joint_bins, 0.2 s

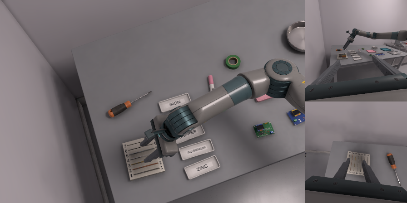R joints 78 33 -75 86 -111 67 18, 792 -132 143, 44 29 -85, 57 -82 1, 49. L joints 12 48 13 116 -61 75 -31, 510 282 270, 27 -94 -19, -92 -32 25, 128. Torso joints 733. Camera 549 121 1304, 23 -35 -91, -93 -35 -10

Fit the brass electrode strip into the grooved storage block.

130 133 130 136 129 132 131 177 128 128 128 128 128 128 128 255 128
